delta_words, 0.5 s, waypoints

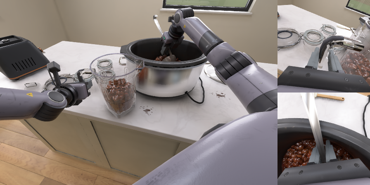R 146 290 667, -17 88 44, 93 0 36, 16. L -219 310 402, 2 38 92, 100 -8 1, 29. Camera 439, 0 67 75, 100 0 0

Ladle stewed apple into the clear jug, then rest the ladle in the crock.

R right 12 down 3 near 22 tipaway 17 tipleft 7 close 16 L left 1 away 2 cw 1 close 29
